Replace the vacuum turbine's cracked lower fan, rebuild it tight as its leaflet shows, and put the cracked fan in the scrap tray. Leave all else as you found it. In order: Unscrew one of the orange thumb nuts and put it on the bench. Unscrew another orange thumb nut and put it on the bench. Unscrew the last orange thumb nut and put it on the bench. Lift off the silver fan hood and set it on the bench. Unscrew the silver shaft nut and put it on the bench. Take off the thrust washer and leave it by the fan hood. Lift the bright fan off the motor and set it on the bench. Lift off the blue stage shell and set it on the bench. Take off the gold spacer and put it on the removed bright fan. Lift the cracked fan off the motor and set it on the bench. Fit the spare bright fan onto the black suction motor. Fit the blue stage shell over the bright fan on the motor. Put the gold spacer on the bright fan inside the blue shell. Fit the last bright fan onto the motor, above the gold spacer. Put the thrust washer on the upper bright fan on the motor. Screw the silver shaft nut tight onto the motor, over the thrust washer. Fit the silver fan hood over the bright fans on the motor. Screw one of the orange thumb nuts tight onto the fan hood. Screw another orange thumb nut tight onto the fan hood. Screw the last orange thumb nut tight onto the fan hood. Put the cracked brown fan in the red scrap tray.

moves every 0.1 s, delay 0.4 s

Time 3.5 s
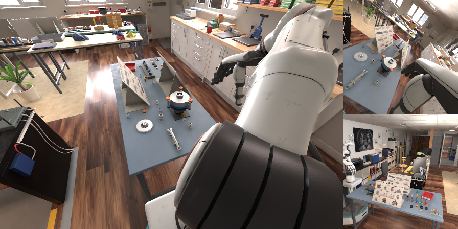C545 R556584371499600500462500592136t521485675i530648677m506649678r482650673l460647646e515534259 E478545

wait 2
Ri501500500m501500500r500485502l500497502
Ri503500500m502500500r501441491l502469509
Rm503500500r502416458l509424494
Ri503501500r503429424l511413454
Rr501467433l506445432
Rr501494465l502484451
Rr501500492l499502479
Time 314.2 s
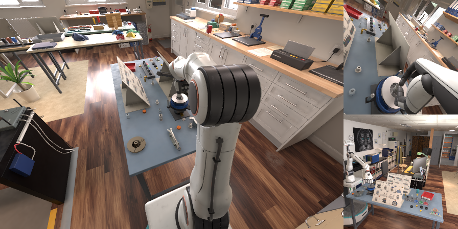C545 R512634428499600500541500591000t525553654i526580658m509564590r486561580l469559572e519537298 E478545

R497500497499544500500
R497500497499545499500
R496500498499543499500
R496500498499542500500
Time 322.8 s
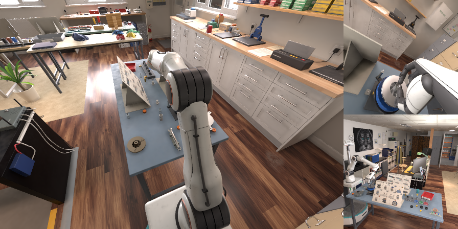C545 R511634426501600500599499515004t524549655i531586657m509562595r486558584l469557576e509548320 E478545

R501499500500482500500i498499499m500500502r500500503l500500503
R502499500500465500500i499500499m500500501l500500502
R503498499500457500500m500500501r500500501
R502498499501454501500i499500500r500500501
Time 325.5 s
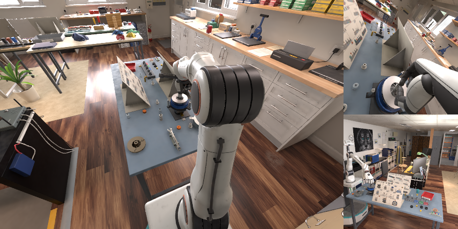C545 R512634428500600500516500599000t524553654i526581657m509562601r486557591l470556582e521536297 E478545

R499500497500527500500m500500496r500501496l500501497
R499500497500535500500i504479487m500500496r500501496l500501497
R498500497500538500500m500500496r500501496l500501497
R499500497500525499500
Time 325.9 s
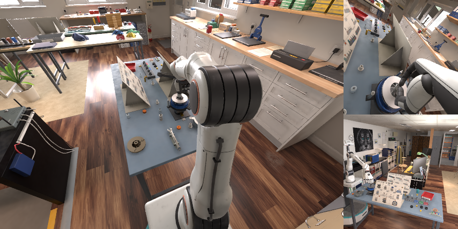C545 R512634428500600500533500594000t524553655i526581657m509562596r486558586l470557578e520537298 E478545

Rm500502498r499502498l500501498
hold
hold
Rt503514492i503485491r500501499
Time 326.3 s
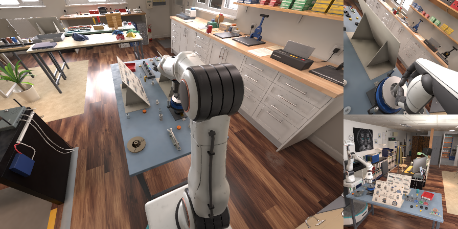C545 R512634427500600501574500567000t523553655i526581658m509562591r486559581l469559574e515539305 E478545

Rt501504498i501495498m500499500r501500500
Rt500499500i500501500r500499500
Rt500498500
Rt500497500i500502500
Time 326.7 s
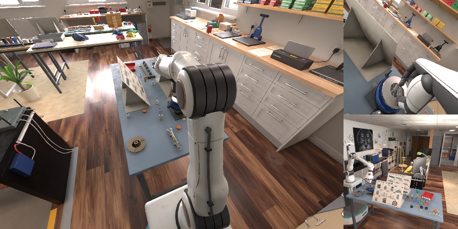C545 R512634427500600501576499566000t523553655i526581658m509564590r486560580l469560573e515540306 E478545

Rt500496500i500503500
Rt500496500i499504500
R500499499i499504500
Ri499502500m500499503r500499503l500499502
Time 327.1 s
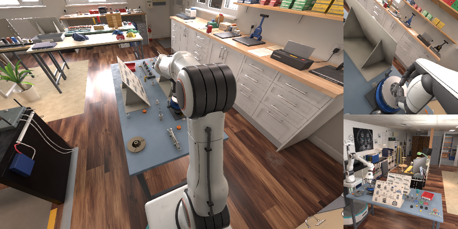C545 R512634427500600501576499565000t523552655i526583658m509563590r486559580l469560572e515540306 E478545

Rt501500500i500500499m500499508r500499506l500500504
Ri500498499m500498510r500499505l500498505
Rm500500509r500499509l501497508
R501499499500496500500i500499500m500500507
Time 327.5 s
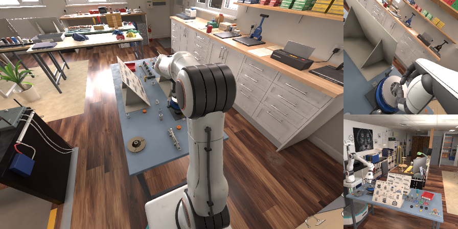C545 R512634427500600500576499565005t523548655i525587658m509563590r486559580l469559573e515540306 E478545

R501499500500478500500m500500503r500499506l500500504
R502499500500462500500m499500503r500500503l501500502
R503498500500465500500m499501503r500500502l501500502
R502498500501473501500
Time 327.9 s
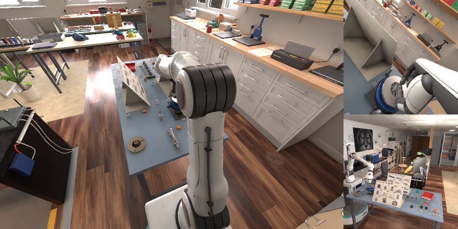C545 R512634427500600500574499567004t524548655i525586657m509561602r486557590l469556581e515540305 E478545

R501499500501476501500l500499501
R501499500501478501500
R501498500501485501500
R501498500501493501500
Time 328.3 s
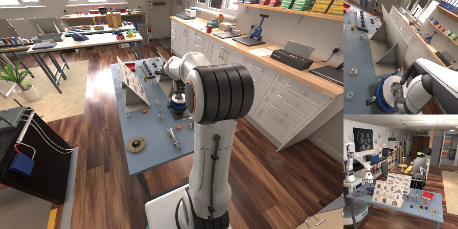C545 R512635428501600499533500594004t524548655i525586657m509562605r486557594l470556584e520537298 E478545

hold
R501499499
hold
R500499499500508500500
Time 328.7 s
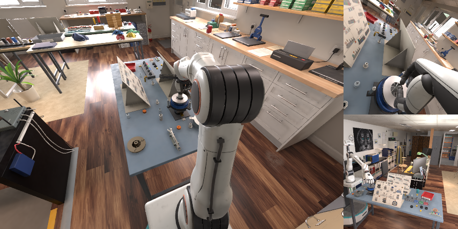C545 R512634428501600500510500599004t524548655i525586657m509562605r486557594l469555584e522536297 E478545

R500499498500517500500i501499500
R499499498500522500500
R499499498500526500500
R500499499501526499500i499499500
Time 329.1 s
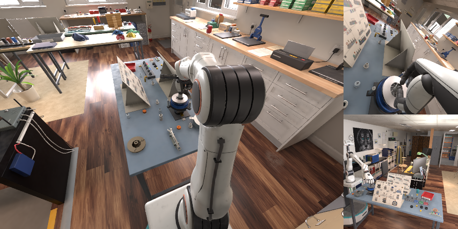C545 R512634428500600500515500599004t524548655i525586657m509562605r486557594l469555584e521536297 E478545

R500499500501517499500
hold
R500499499i500500499
hold
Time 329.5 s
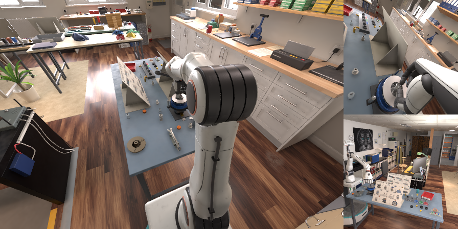C545 R512634427499600501549500587004t524548655i526585657m508562606r486557594l469555584e519537299 E478545

Rt500503500i500496500
Rt500505500i501495500
Ri501495500
Rt500504500i501494500
Rt500503500i500500499
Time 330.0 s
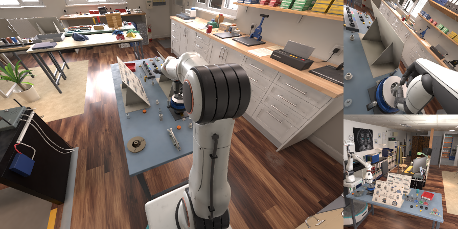C545 R512634427500600501554499584003t524549655i525585657m509562606r486557594l469555584e518537300 E478545

Rt500499500i500499499
R500500498500504500500t501502498i501495497m500500498r500500499l501500499
R500500498500521500500t501502498i500494498m500500497r500501497l501501498
R499500498499538500500m500500496l501501497
R497500498499545500500t500503498m500500497r500501497
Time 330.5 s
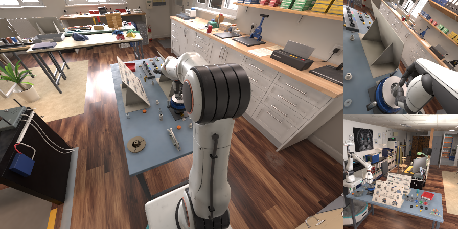C545 R512634427500600501554499584000t524554655i526582657m508562606r486557594l469555584e518537300 E478545

R497501498500542500500t501504498i501494497m500500497r500500497l500500498
R498501498500525499500t501505498i501493497m500500497l500500498
Rt502506497r500500498
Ri502492496m500500498r500501498
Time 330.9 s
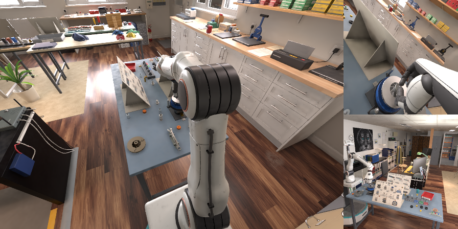C545 R512634427500600501582500558000t524553654i526581657m509562602r486558591l470556582e513542310 E478545

hold
Rt501505498i501494497l500500499
Rt500502499i500498499r500499500l500501500
Rt499499500i499501500m500500501r500499501l500500501
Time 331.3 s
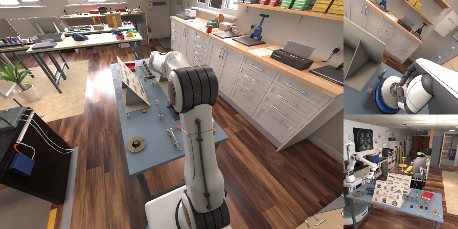C545 R512634427501600501595499530000t524553654i526581657m509562599r486558588l470556580e511545315 E478545

Rt500498500l500500501
Rt500497500i500502500
Rt500497500i500503500
hold
Ri499503500
Rt500499500i499501500
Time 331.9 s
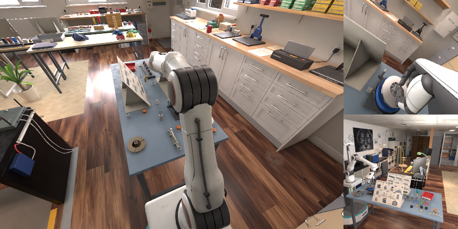C545 R511634427501600501595499530000t524551654i526583657m509562599r486557588l469556580e510545316 E478545

Rm500500501r500500501
R501498499500496500500m500500503r500500503l501500502
R501498500499479500500i500499500
R502499500499462500500t501499501m500500503r499500503l501499503
R502498500500455501500m500500503r499500503
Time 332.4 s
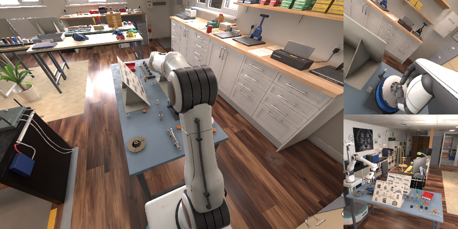C545 R511634427501600501595499530004t523549654i525586657m509562599r486557588l469556580e510545316 E478545

R502497500501459501500t501500500m500500503l500499502
R501497500502475501500m500500503
R501498499r500500501
hold
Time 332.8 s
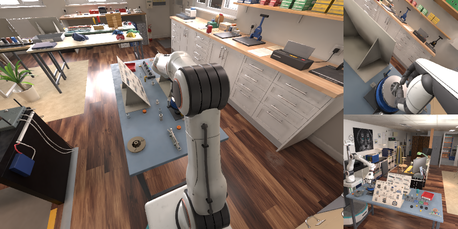C545 R512635427501600499571500571004t524548655i525586657m509562603r486557592l470556583e516539305 E478545

hold
R500491499
R500483499
R500480499
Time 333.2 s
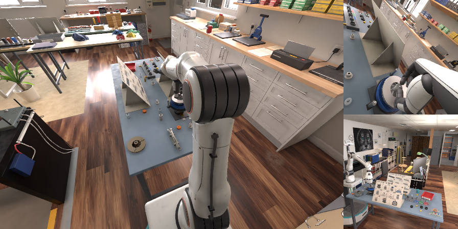C545 R512634427500600500554500584004t524548654i525586657m509562605r486557594l469555584e518537300 E478545

R500483499
R500490499
hold
hold
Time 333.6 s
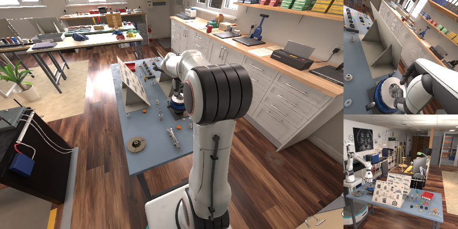C545 R512629427500600501554499584004t524548654i525586657m509562605r486557594l469555584e518537299 E478545

hold
hold
R501499499t500499502i500502503m500500501
Rt500490511i498515514m499501513
Rt499469522i499536522m497520549
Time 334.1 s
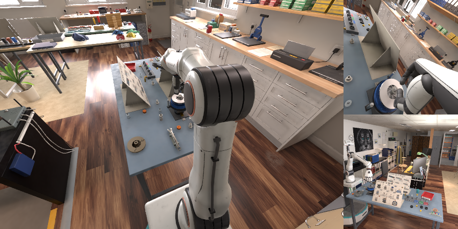C545 R512626427500600500554500584004t524548654i525586657m509562605r486557594l469555584e519537298 E478545

Rt500450520i503552516m496551566
Rt498449509i506541506m500581554
Rt498467499i508521499m502558525
Rt498485497i507510498m503535503
Rm502515499
hold
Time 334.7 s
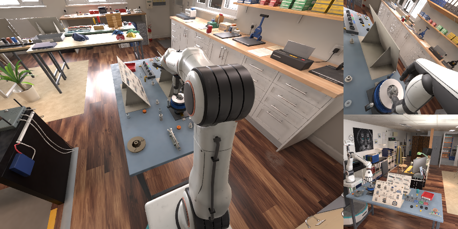C545 R512626427500600500554500584084t524508678i525632680m506594666r486557594l469555584e519537298 E478545

R501499499t500509501i500494501m501493500
R502497498t500515501i500488501m500488500
R504496497500501500500t500515501i500487500m500488500
R507498495500503500500t499512500i500490499m500490500
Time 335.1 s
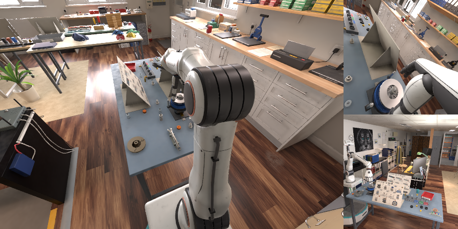C545 R512626427500600500554500584136t522485675i534648677m509646678r486557594l469555584e519537298 E478545

R510500493500505500500t499512500i500489500m500488500
R512500491500506500500t500513500i500487500m500488500
R516499488500507500500t500512500i500487500m500488500
R520500486500508500500t500511500i500488500m500488500
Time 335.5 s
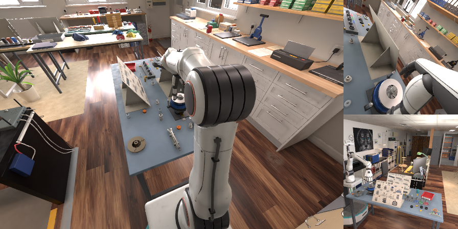C545 R513626427500600500555500584114t522500677i533635678m509635678r486557594l469555584e519536297 E478545

R522500485500510500500t500509500i500488500m500488500
R523500484500510500500t500509500i500488500m500488500
R522500485500509499500t500509500i500495500m500495500
R519501486499509499500t500502500i500495500m500495500
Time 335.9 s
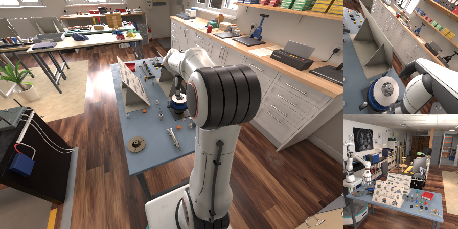C545 R519626423500600501563500578084t521515677i533619678m509620678r486557594l469555584e520535294 E478545

R515501489499507499500t500502500m500497500
R512501492499505500500i500499500m500498500
R510502493500504500500t501512498i500495499m500495498r500500497l501501498
R510505493500504499500t500502500i500499500m500499500r501500500l501500500
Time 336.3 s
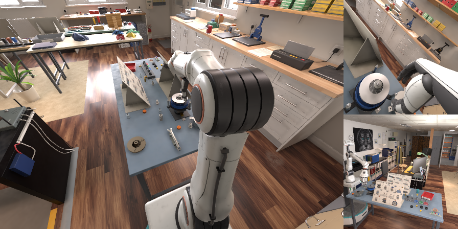C545 R529626416500600501574499568061t521526677i533608678m509608678r486557594l469555584e521534291 E478545

R510510493500505499500t501508499i500495500m500495500r500500499l501500499
R512514492499506500500t499496501i500502501m500502501r500500502l500500502
R514516490499506500500l500500501
R516519488500507500500r500500501
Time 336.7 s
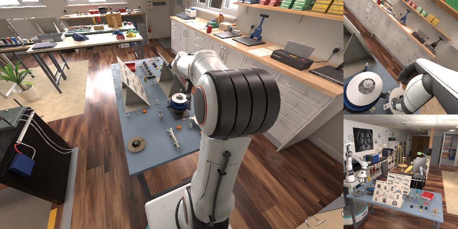C545 R534627413500600501579500562051t522531676i533603677m509603677r486557592l470556583e522534289 E478545

R518521487500508500500t500498500
R518521488500508499500
R517520488500507499500
R515518489500506500500
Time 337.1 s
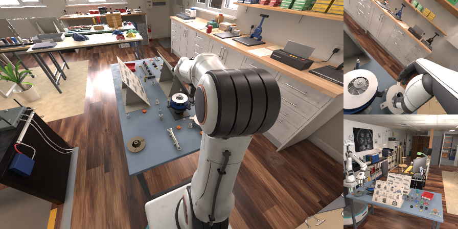C545 R539634409500600500584500554053t521530677i533604678m509604678r486557594l470555585e522534290 E478545

R512514491500506500500
R509511493500505499500
R507508495500503499500
R505507496
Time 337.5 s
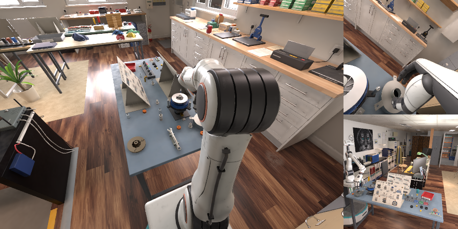C545 R547643404500600500590500544055t521528677i533604678m509605678r486557594l470555585e523535292 E478545

R502505498500501500500
hold
hold
hold
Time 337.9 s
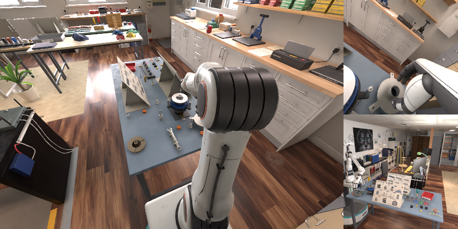C545 R551648402500600500592500539055t521528677i533604678m509605678r486557594l470555585e524535293 E478545

hold
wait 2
R500500500
hold
hold
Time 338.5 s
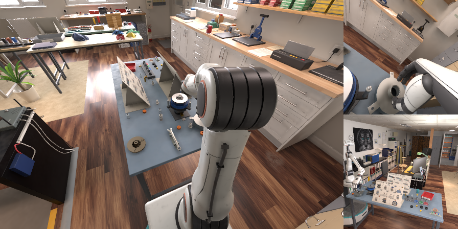C545 R551649401500600500592500538055t521528677i533604678m509605678r486557594l470555585e524535294 E478545

hold
R500505500
R500511500
R500514500500499501500
R500512500
R501510499500500500500
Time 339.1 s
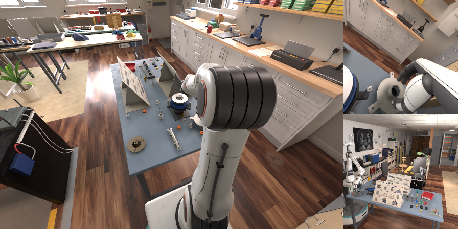C545 R551650402500600500592500538055t521528677i533604678m509605678r486557594l470555585e524535294 E478545

R500508499
hold
R500500499
hold
